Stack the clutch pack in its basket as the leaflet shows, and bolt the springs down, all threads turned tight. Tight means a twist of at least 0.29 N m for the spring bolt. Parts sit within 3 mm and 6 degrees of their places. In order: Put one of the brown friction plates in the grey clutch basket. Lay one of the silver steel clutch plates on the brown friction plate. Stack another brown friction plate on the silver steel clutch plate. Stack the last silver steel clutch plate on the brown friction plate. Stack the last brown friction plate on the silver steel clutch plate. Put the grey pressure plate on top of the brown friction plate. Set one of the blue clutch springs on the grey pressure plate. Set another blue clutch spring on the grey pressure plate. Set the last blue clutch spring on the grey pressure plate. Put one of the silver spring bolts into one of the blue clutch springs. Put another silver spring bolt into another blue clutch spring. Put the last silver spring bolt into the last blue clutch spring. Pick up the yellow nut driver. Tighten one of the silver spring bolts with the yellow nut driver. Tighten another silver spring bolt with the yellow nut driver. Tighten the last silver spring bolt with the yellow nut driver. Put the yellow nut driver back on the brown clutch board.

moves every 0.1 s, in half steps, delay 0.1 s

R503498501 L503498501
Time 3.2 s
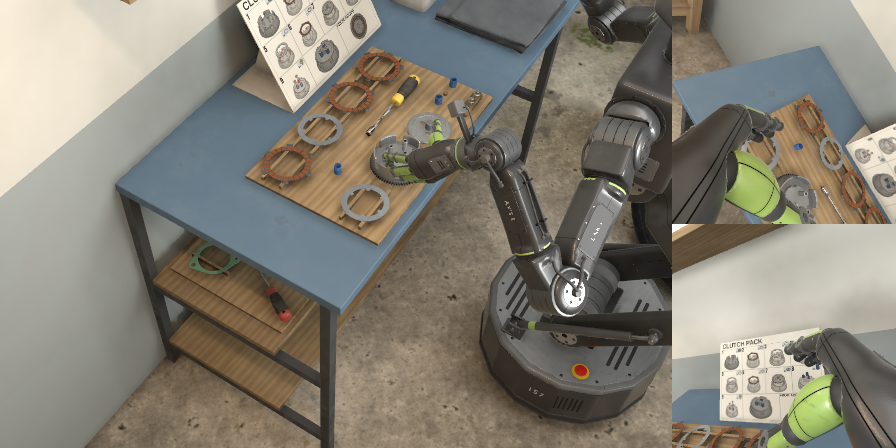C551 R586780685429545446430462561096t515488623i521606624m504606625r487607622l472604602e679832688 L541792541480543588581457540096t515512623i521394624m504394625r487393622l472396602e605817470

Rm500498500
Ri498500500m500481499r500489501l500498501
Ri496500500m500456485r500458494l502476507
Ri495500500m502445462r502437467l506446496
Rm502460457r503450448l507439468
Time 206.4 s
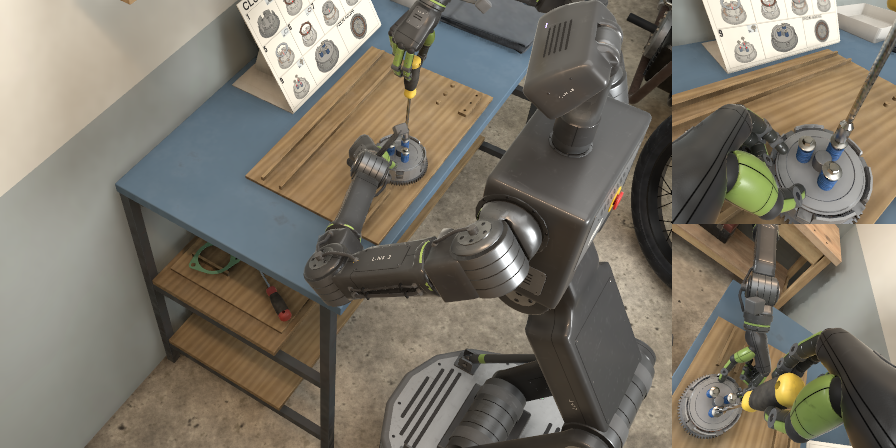C551 R542787588496600502431499427025t514523624i523564625m506563625r490543556l478542551e628761608 L532842577552576540560501420022t515479624i515427626m506457574r490460566l479461560e502799464

Lt492501500
hold
hold
R499498498499504498500 Lt492502500i498496500
R502498499499508496500
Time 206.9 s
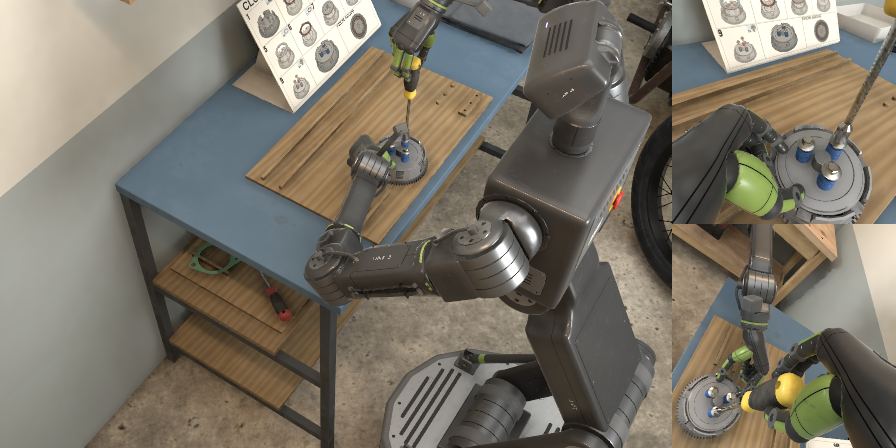C551 R541788588496600503430499429025t514523624i523564625m506563625r490543556l478542551e629761608 L532842577552576540560501420022t515479624i515426626m506457574r490460566l479461560e502799464

R502500499496512495500
R501500497496522495500 Li499497500
R503500497497552497500
R504500499499582498500
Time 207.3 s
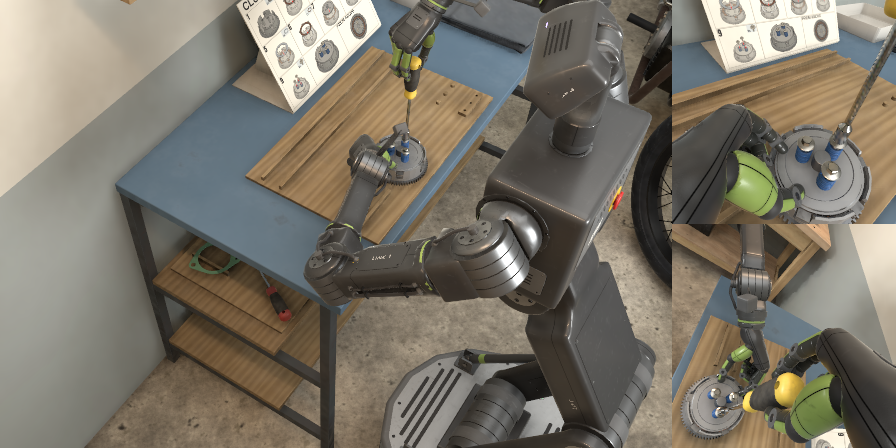C551 R542788588500600501420500440025t514523624i523564625m506563624r490543556l478542551e632760608 L532842577552576539560501420022t515479624i515426625m506457574r490460566l479461560e502799464

R504500499500594500500 Lt492503500i499497500
R503498497499596503500
R501500497499596503500
R501500497498598501500 Li499498500
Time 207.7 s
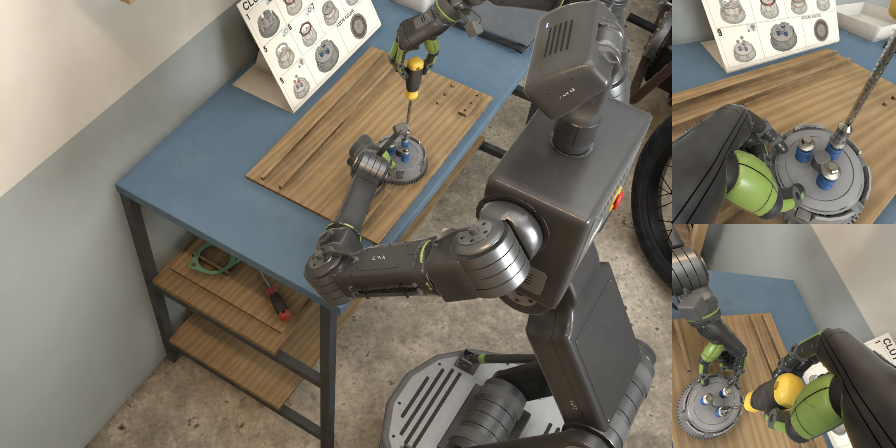C551 R543788588500600501400500496025t514523624i523564625m506563624r490543556l478542551e637758607 L532842577552576539560501420022t515479624i515426625m506457574r490460566l479461560e502799464

R501498497498598501500
R502498499498598501500e420508508
R502500499500600500500
R501498497500598500500e394488500 Lt492504499
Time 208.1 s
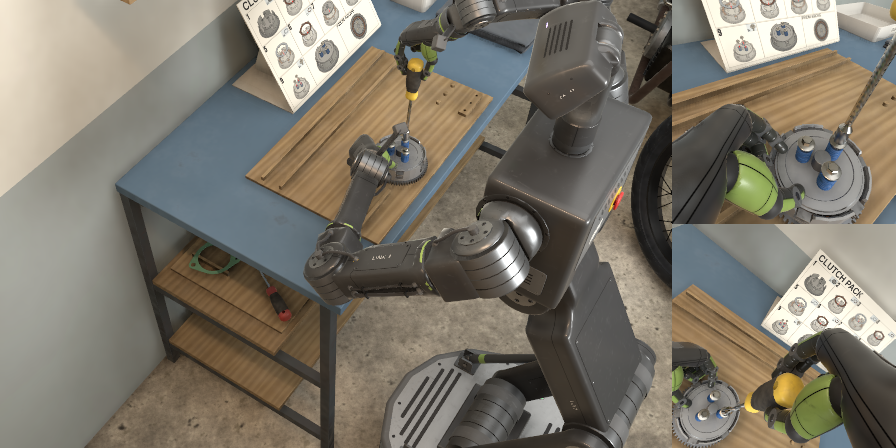C551 R543788588499600500422499563025t514523624i523564625m506563624r490543556l478542551e628760608 L532842577552576539560500420023t515479624i515426625m506457574r490460566l479461560e502799464

R501498496499586498500e413458500 Li499499500
R501500497499578498500e431420496 Le506508500
R503500497499578498500e439396489 Lt494503500i500498500
R504496499499586498500e437386477 Lt499496500i501503500r500500499
